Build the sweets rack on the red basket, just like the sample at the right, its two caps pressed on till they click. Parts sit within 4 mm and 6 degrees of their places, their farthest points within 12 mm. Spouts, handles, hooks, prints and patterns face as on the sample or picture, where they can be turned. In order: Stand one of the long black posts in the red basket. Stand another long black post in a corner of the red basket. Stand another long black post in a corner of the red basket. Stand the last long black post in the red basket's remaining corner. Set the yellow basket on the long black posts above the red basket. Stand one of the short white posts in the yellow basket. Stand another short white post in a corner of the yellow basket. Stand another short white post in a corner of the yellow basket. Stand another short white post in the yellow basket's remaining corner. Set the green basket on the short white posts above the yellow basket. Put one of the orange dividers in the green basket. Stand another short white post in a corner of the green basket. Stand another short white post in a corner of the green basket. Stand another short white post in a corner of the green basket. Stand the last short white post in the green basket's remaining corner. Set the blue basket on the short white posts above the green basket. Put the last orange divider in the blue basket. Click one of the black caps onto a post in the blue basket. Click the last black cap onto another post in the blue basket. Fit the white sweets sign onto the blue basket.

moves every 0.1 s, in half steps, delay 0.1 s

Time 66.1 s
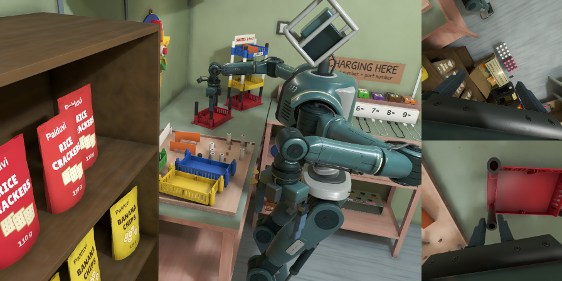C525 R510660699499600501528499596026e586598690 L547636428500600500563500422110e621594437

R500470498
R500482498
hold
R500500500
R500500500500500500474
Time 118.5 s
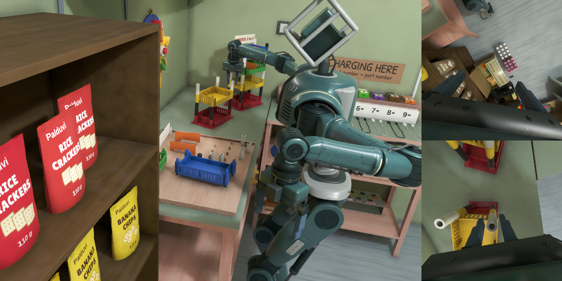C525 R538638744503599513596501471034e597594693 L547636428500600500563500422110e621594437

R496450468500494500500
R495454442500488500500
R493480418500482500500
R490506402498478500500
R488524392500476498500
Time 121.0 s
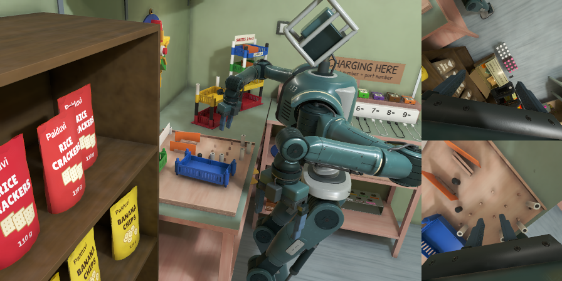C525 R524657616489599510566500575034e561601676 L547636428500600499563500422110e621594437

R489528396498480500500
R492528412498482500500
R493526430500486500500
R494522456
R497520474
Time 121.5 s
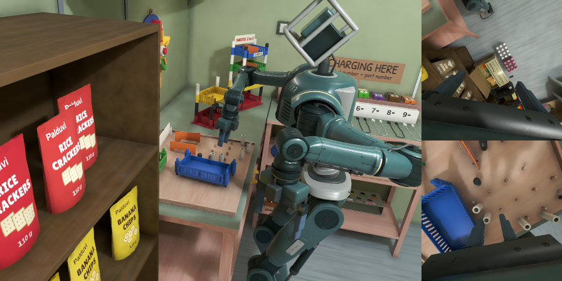C525 R521664593488599508553499585034e546606661 L547636428500600499563500422110e621594437

R498512490
hold
R500500500
hold
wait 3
R502520498
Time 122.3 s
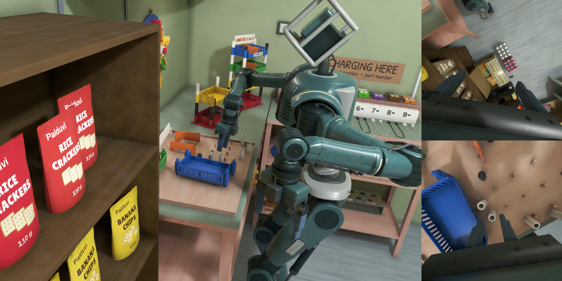C525 R521667591488599508554500584034e546607660 L547636428500600500563500422110e621594437

R502540498
R502550498
R500546500e502516498
R500536500
R500528500
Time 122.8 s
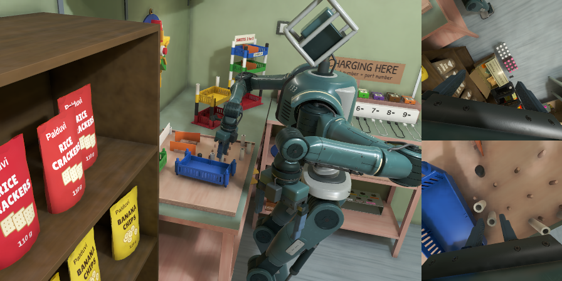C525 R521677591488599508554500584034e546612659 L547636428500600500563500422110e621594437

R500516500
hold
hold
R500500500498500500473
hold
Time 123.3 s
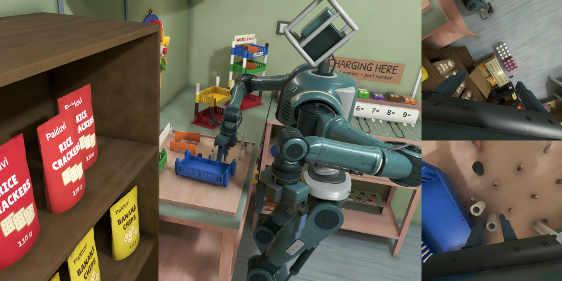C525 R521679591488599508554500584034e546613658 L547636428500600500563500422110e621594437

hold
hold
hold
hold
R500476502502498500500
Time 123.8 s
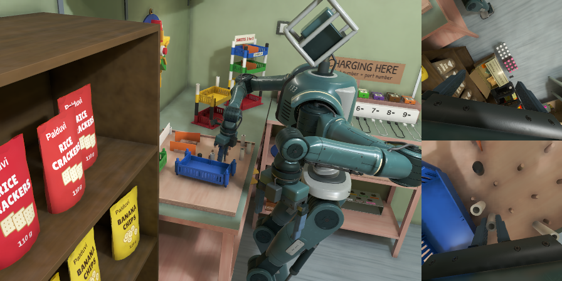C525 R521679591488599507554500584018e547613659 L547636428500600500563500422110e621594437

R499454508502496500500
R497440537500494500500
R493438571500490500500
R489444594500488500500
R488454602500488500500
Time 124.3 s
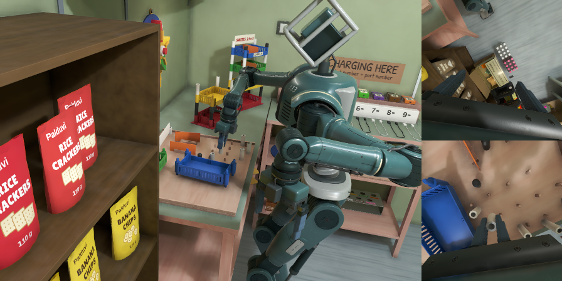C525 R520665604487599507547500588018e554605670 L547636428500600500563500422110e621594437

R489458604500488500500
R489460606500484500500
R489458606500484500500
R489458606500484500500e575472545
R489460604500484500500e570474536
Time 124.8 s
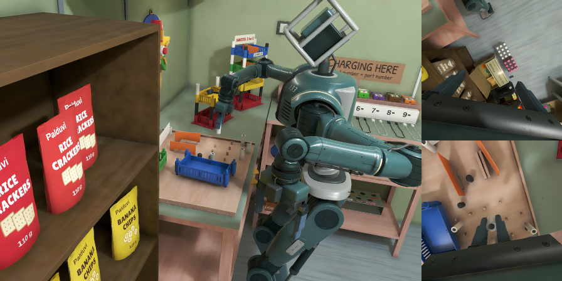C525 R517654632486599504535501594018e574598685 L547636428500600500563500422110e621595437

R489460604502482500500
R489460606502482500500
R489460606500484500500
R488458608500484500500
R489458606502482500500
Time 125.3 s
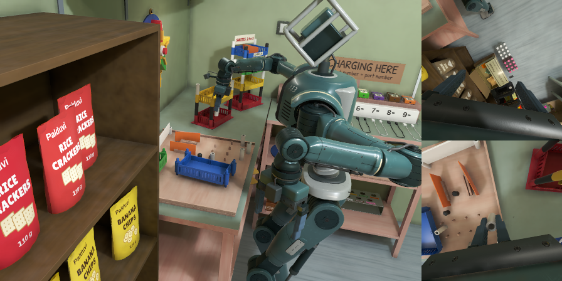C525 R514644657485599503522501597018e587595691 L547636428500600500563500422110e621594437

R489460604502484500500
R487460606502486500500
R489462606502486500500
R488462602502486500500
R490470589500488500500
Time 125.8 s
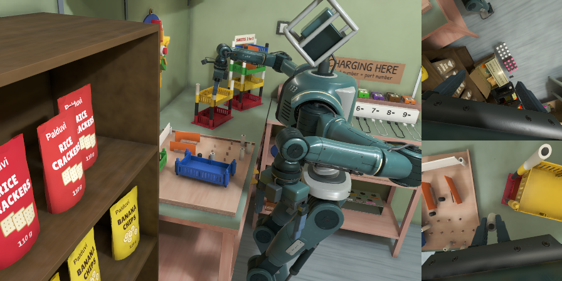C525 R511633687486599501507500600018e593593692 L547636428500600500563500422110e621594437

R491482573500492502500e491486498
R495500548e496490499
R498512525e496500501
R500514510502500500500
hold
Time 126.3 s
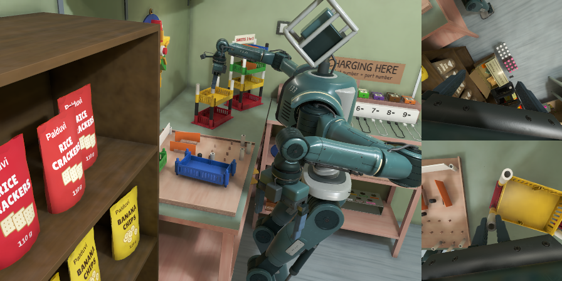C525 R510632699485599501504500600018e592591692 L547636428500600500563500422110e621595437

hold
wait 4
R500500498498500500500
R499504496496502501500
R502508498
R502510500
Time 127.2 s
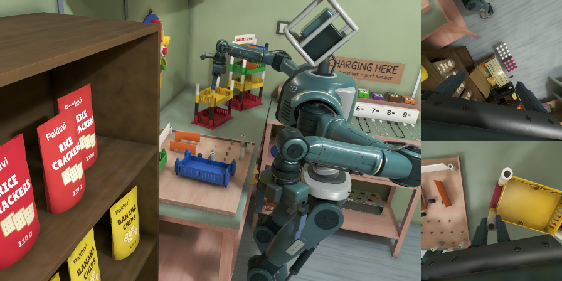C525 R510633698485599500505501600018e592592692 L547636428500600500563500422110e621594437

R500512500
R500512500
R500512500
R500510500
R500510500
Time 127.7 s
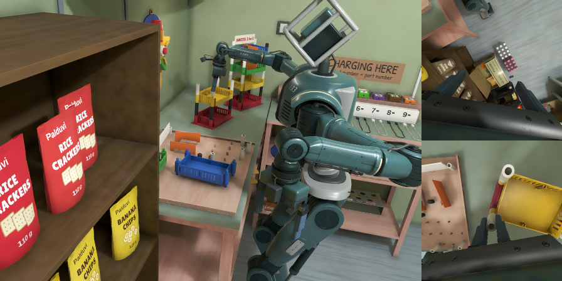C525 R510636699485599500505501600018e593593692 L547636428500600500563500422110e621594437

R500514500
R500516500
R500516500
R500516500
R502516500
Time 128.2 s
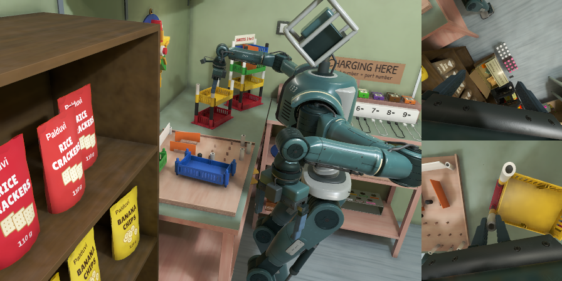C525 R510638699484599500505501600018e593593692 L547636428500600500563500422110e621594437

R502518500
R502520500
R502524502
hold
hold
R500514502
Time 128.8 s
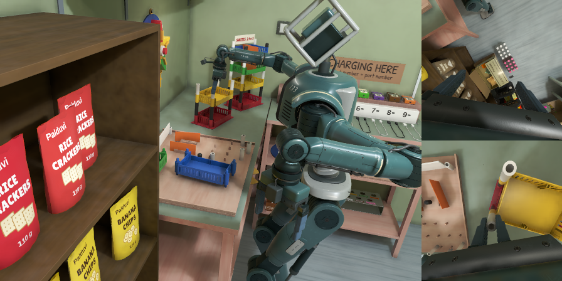C525 R510639698484599501505500600018e593594692 L548637427500600500563500422110e621594437

R498506500
R498502500
R500500500498500498516
R500500500
R500500500500500500500
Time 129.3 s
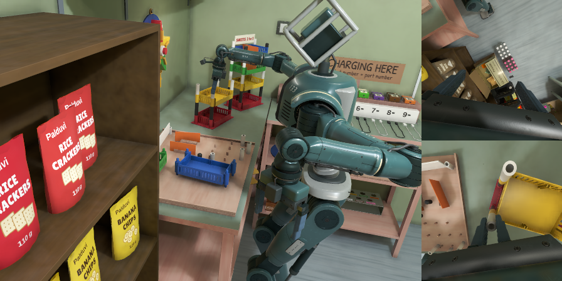C525 R510639699485599499505501600027e593594692 L547636428500600500563500422110e621595437

hold
R500496500
R500478500
R497456496
R489442474500492502500
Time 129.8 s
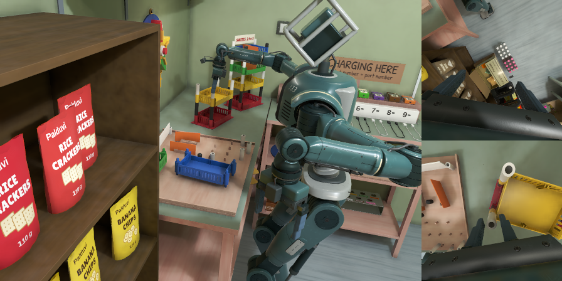C525 R510634698485599500505501600034e592592692 L547636428500600499563500422110e621594437

R478440447501486504500
R467458421501480506500
R460482404499476506500
R458498396497472507500
R458504394498470509481e461496487
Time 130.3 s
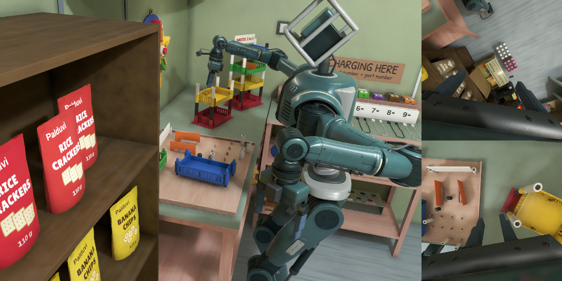C525 R502626678480598496486501599034e585590690 L547636428500600499563500422110e621594437

R458510396498468509500e461496485
R456514394498468511500
R458522394496468509500
R458526394496466509500
R458528396496464509500
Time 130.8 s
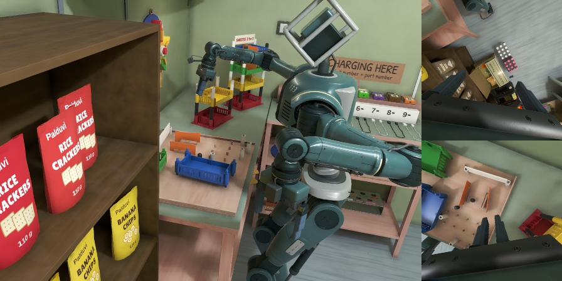C525 R490630650475596487457501591015e573591685 L547636428500600499563500422110e621594437

R459530400496466509500
R461536399496466509500
R461538399494466509500
R463540401493464507500e448516461
R463540401491464508500
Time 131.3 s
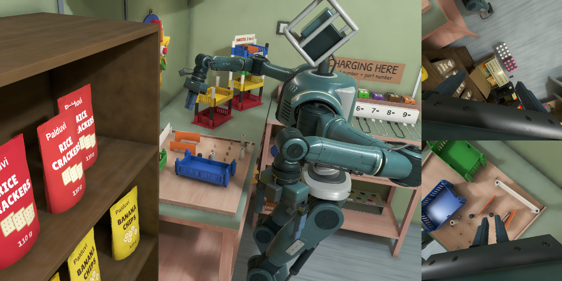C525 R480639623474593475431500573015e559596675 L547636428500600499563500422110e621594437

R463538399491466506500
R463538397493466505500
R463536399493468505500
R463538399491468506500
R463538401491470506500
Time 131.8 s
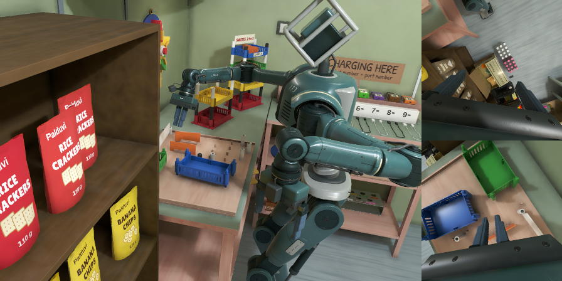C525 R470649597479590461412501548015e545603659 L547636428500600499563500422110e621595437

R465538399493472503500
R465538399494474503500
R464538405495476505500
R471538420494478503500
R476534439494484503500
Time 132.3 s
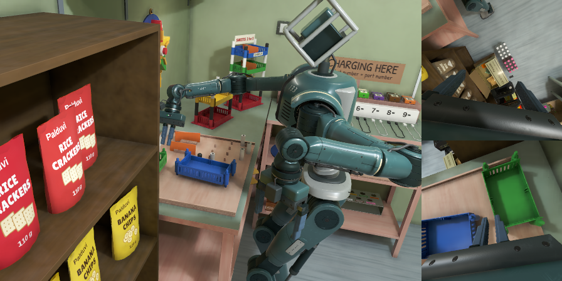C525 R461660571488587452403501526015e534610633 L547636428500600499563500422110e621595437

R485528462496492503500
R490522478
R494512491
hold
hold
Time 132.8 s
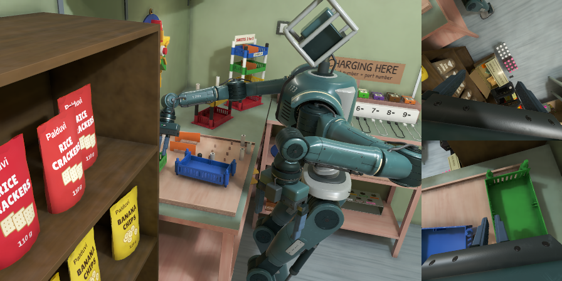C525 R459664565489586450403500522015e533612624 L547636428500600500563500422110e621595437

hold
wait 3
R502516498
R502530498500502502500
R502542498
R502544500
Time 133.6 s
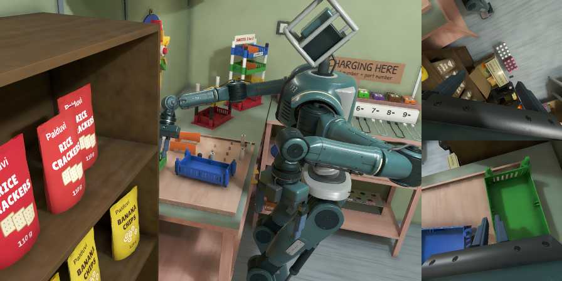C525 R459669565487586450403499523015e534614624 L547636428500600500563500422110e621595437

R502540500
R500530500
R498524500
R500520500
hold
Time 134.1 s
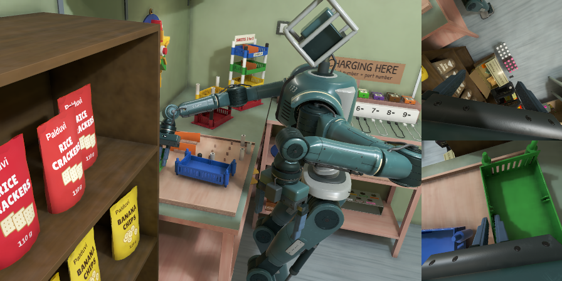C525 R459678565487586450403499523015e535618621 L547636428500600500563500422110e621595437

hold
R500500500500500500485
hold
hold
hold
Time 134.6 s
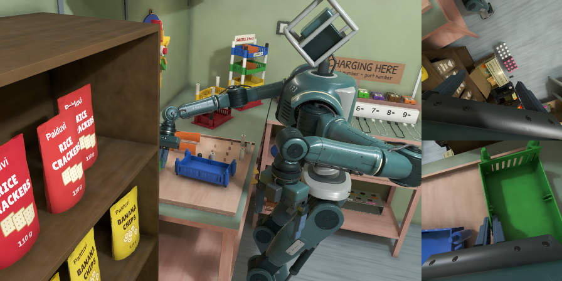C525 R459678565487586450403499523003e535618621 L547636428500600500563500422110e621595437

hold
hold
R500478500500502500500
R501456504500506500500
R506438519500520500500
R514438534500532500500
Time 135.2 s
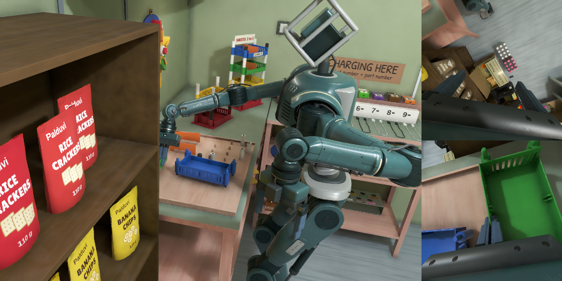C525 R459673566486586451404499527002e535615628 L547636428500600500563500422110e621595437

R519440545500538500500
R523448549500538500500
R523454549498540500500
R523458549498540500500
R523460547500540500500
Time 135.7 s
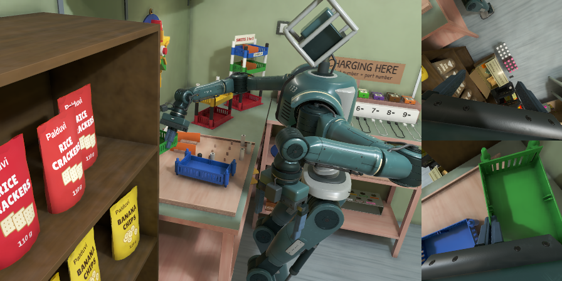C525 R465658578469586459419499558002e540607650 L547636428500600500563500422110e621595437

R523460547500540498500
R521460547500540498500
R521462547498538500500
R521462545498540500500
R520464543500540498500
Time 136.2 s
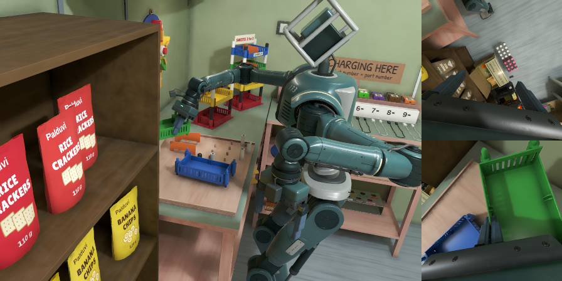C525 R471648590457585471445500583002e546600662 L547636428500600500563500422110e621595437

R520466543500540498500
R519466545500538500500
R521466545500538500500
R520466543502540500500
R520468541502540500500e510472510
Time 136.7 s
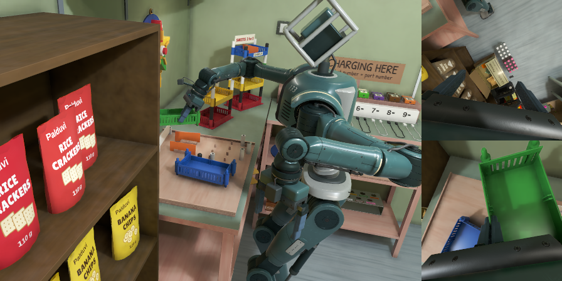C525 R476639602450586488477501597002e551594667 L547636428500600500563500422110e621595437

R520466543500540500500e512474512
R520466543500540500500e512476510
R520466543500540500500e512478510
R520466541502538500500
R522470543502538500500
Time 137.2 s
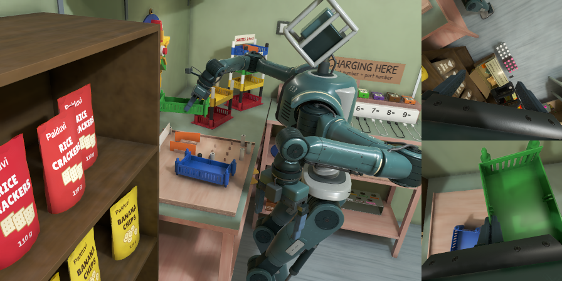C525 R481630613449586506514501599002e554588670 L547636428500600500563500422110e621595437

R521472545500540500500
R519472547500540498500
R517472550502540498500
R518474552502540500500
R516478552500538500500
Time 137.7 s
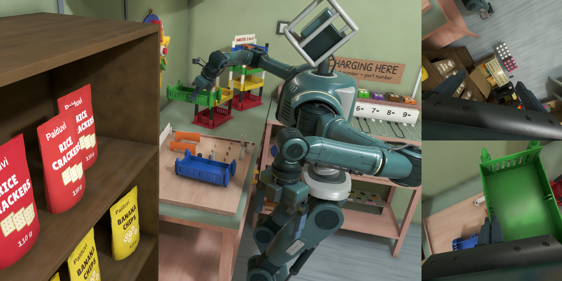C525 R487623625456586524548500587002e556584672 L547636428500600500563500422110e621595437

R514480552500538500500
R512482555502540500500
R512484553502540500500
R510486555500540500500e509486504
R508488555500538500500e511478504
